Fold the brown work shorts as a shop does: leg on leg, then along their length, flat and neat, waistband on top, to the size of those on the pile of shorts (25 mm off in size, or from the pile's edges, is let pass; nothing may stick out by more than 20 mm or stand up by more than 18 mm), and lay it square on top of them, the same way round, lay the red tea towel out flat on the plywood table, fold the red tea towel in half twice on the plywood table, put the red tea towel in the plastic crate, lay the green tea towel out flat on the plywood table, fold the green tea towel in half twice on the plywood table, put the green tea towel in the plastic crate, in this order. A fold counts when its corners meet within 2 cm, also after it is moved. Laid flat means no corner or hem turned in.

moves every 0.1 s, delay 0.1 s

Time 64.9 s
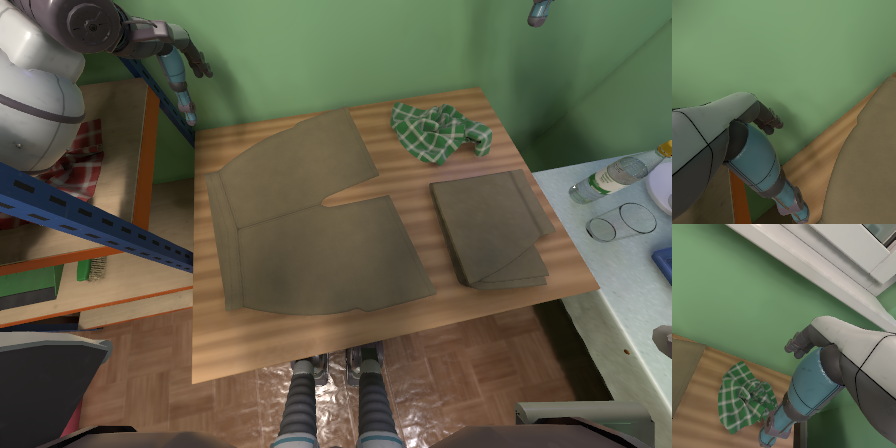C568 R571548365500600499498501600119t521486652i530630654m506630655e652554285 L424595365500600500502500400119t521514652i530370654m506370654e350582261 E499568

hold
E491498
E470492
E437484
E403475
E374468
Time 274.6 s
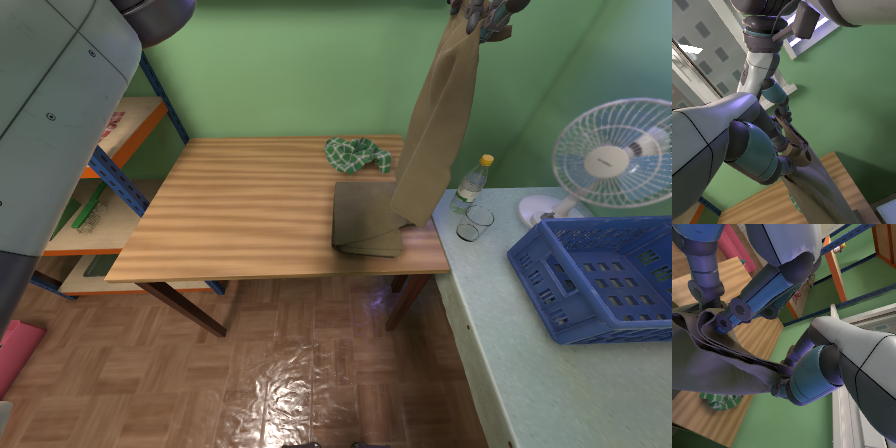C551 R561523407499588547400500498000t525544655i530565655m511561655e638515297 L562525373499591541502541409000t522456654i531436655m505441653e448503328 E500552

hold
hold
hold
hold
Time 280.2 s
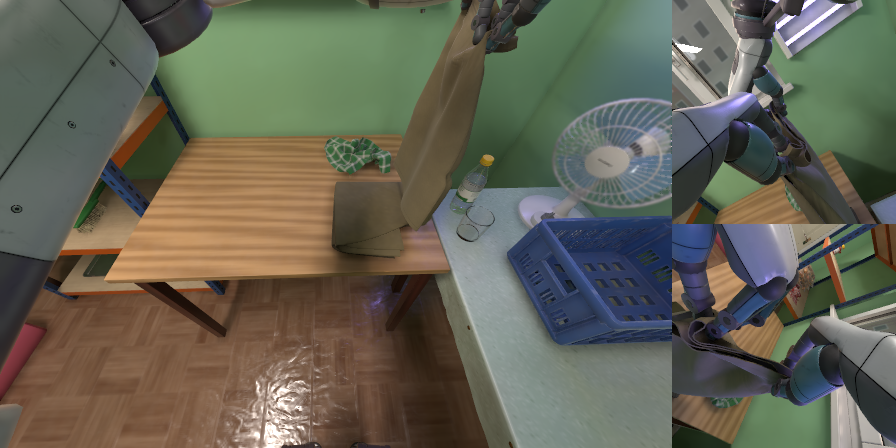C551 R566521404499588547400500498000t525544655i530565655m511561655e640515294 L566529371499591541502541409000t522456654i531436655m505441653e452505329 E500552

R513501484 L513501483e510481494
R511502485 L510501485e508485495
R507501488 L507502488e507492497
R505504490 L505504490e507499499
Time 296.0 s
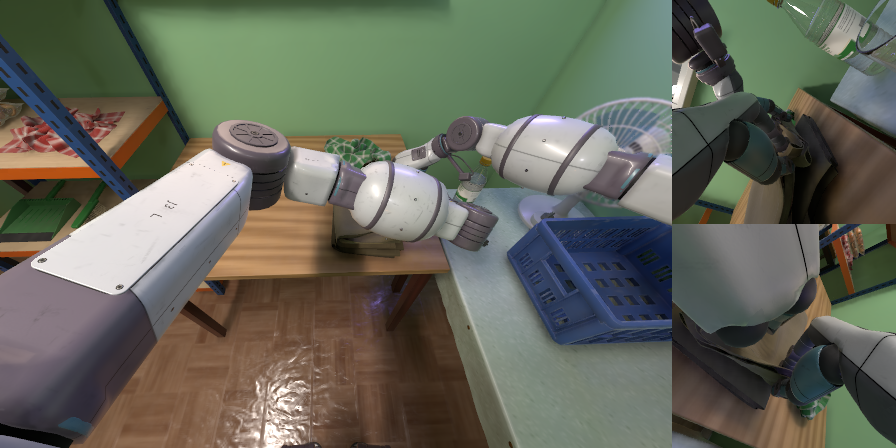C551 R558635407506588547400505502000t525544655i530565655m511561655e641558294 L558635374456580542478536409000t522456654i531436655m505441653e465562329 E500552

R503505500 L502504500500500501500e501512497
R502504500 L502504500e501511497
hold
hold
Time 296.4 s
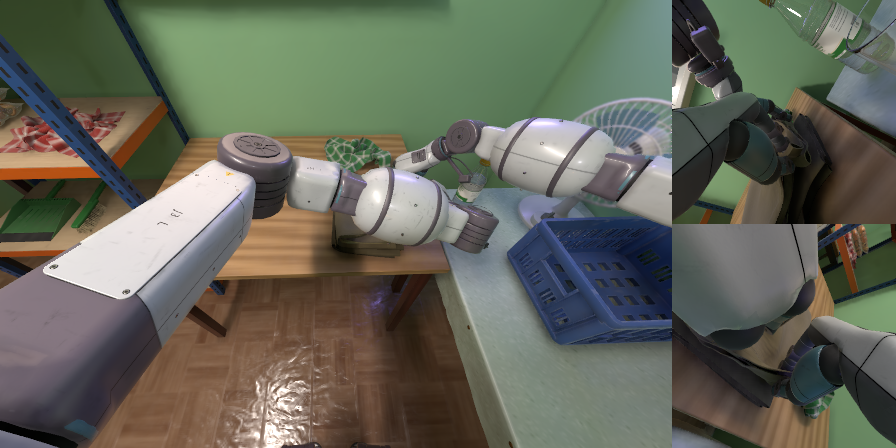C551 R559637407507588547400506502000t525544655i530565655m511561655e641559294 L559637374455579542477535409000t522456654i531436655m505441653e466567328 E500552

hold
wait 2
L500501498e499505499
L500501496t503474490i498516493m501501498e498509498
L500501494t500498497i499493499m501486500e497512497
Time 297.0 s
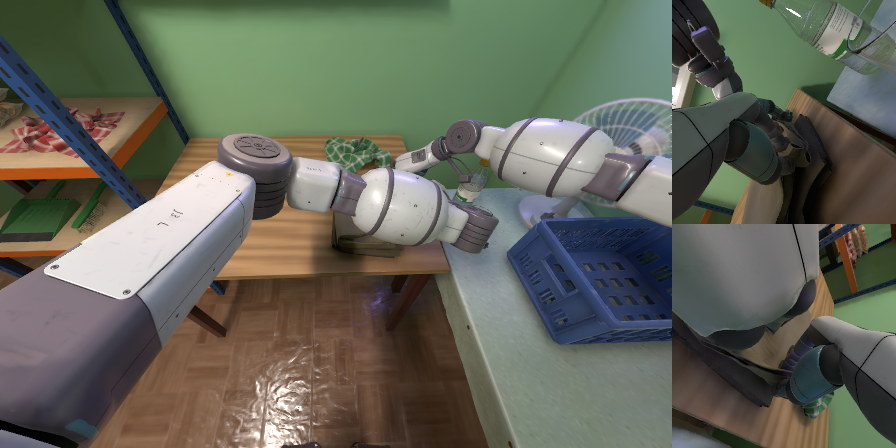C551 R559637407507588547400506502000t525544655i530565655m511561655e641559294 L559637374455579542477535409000t522456654i531436655m505441653e466567327 E500552

L500499494t500514500i499484499m500470503e497512497
L500499493t500519500i499478500m501475501e497512497
L500499492t500518501i499479499m500484500e497511497
L501499493t500507500i500490499m500496499e498512496
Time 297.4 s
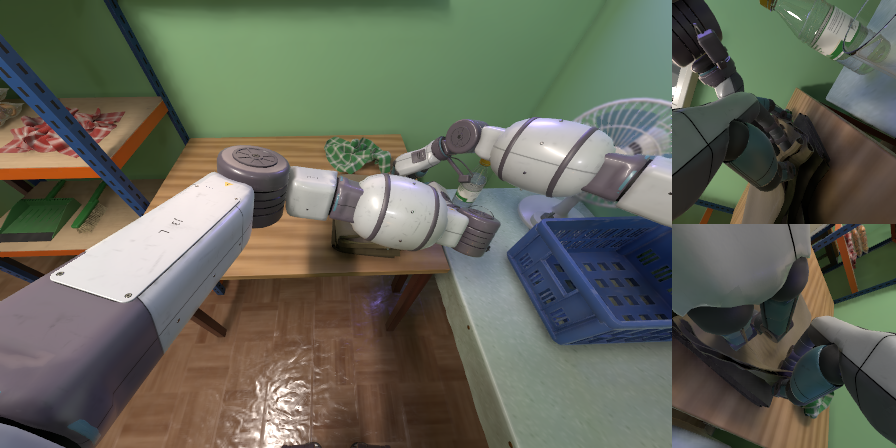C551 R559637407507588547400506502000t525544655i530565655m511561655e641559294 L559636371456579542477535409028t522466653i530421655m506415655e464572326 E500552

L501498495t500501500i500498500e498512496
L502497495e499511496
L503493495t500499500e500509497
L504485493i500501500e500510496
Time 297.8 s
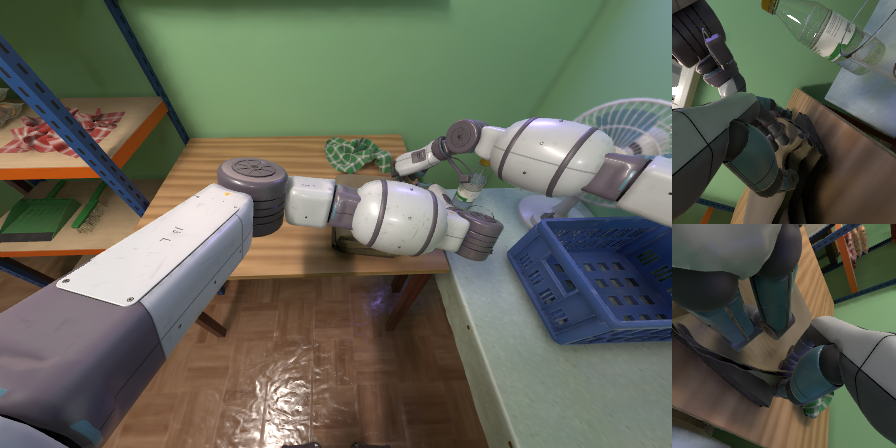C551 R559637407507588547400506502000t525544655i530565655m511561655e641559294 L559636369455579542477535409042t522473653i530411655m506411654e463577325 E500552

L504479491e499513495
L502473490e498516494
L500472490e498518493
L497475492e497511496
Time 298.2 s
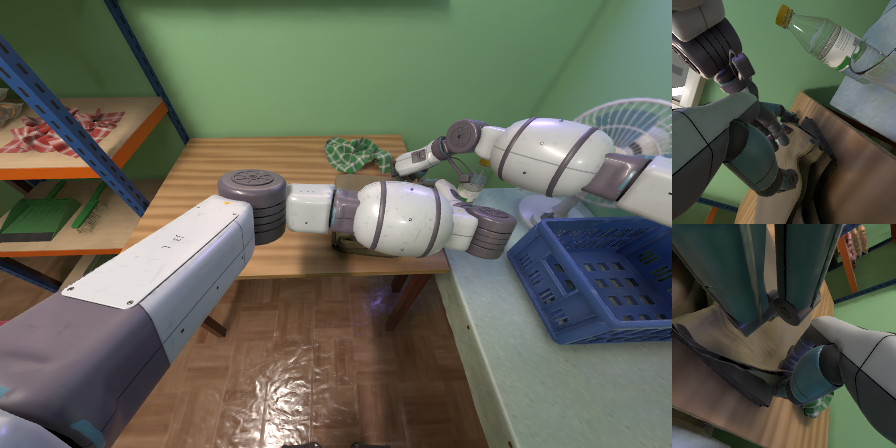C551 R559637407507588547400506502000t525544655i530565655m511561655e641559294 L560628365456579542477535409041t522473653i530412655m506411654e463582323 E500552

L495480494
L496489497
hold
hold
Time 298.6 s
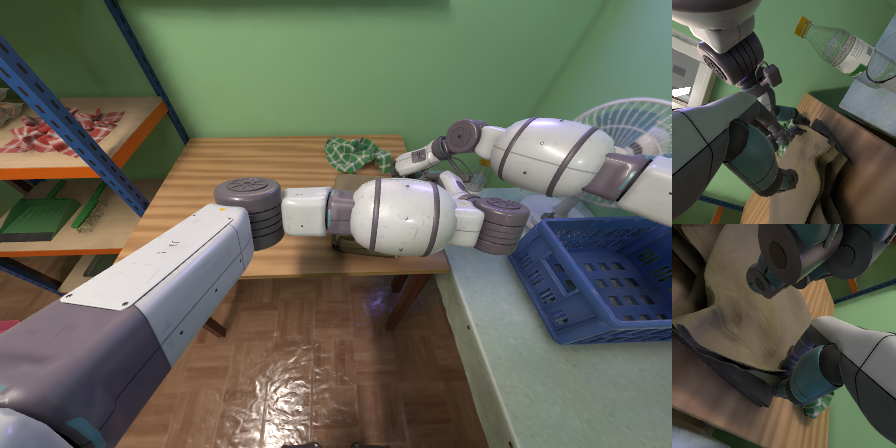C551 R559637407507588547400506502000t525544655i530565655m511561655e641559294 L559619363456579542477535409041t522473653i530412655m506411654e461584322 E500552

hold
R502500500500500499500t500537484i499478490m496489493 L495497499499500497500
R504500500500500498500t498517493i500495496m496503499 L488493498497501493500
R505501501500500497500t497494498i500514500m497519500 L479489497496502489500
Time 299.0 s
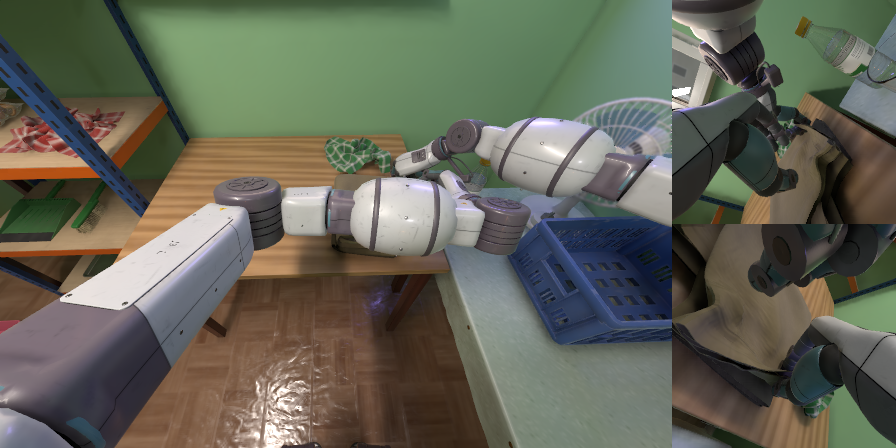C551 R559637407507588547400507502000t525544655i529565655m509561655e640559294 L558619362457580542477535409041t522473653i530412655m506411654e460584322 E500552

R505501501500500497500t497485499i501519500m499526502 L474487497495502487500e457506499
R506501501500500496500t497482500i500519499m500522500 L470486496494502485500e453507496
R507501500500500495500i500511499m500509499 L469487496494501485500e451509493
R508502500500500495500t500497500i500505499m500501499 L467489496494501485500e450512490
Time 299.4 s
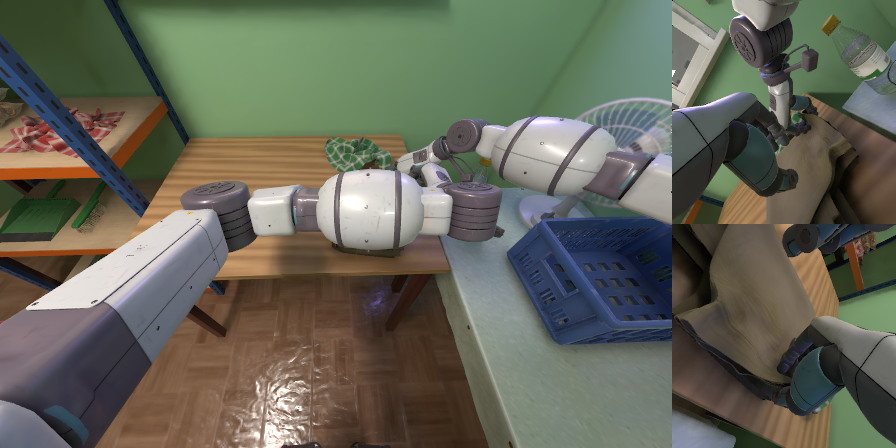C551 R562637407511588547401511502031t521533653i530583655m506585655e641558294 L550614361473589537481533407041t522473653i530412655m506411654e444587321 E500552

R508502500500500495500i500502500 L466490497494502485500e449511487
R510503500500500495500 L465492497494502485500e447512484
R511503501500501495500t500506499 L464493498494502486500e447509481
R512503501500501494500t501512498i500494499m500498499 L464496497495505491500e446504481
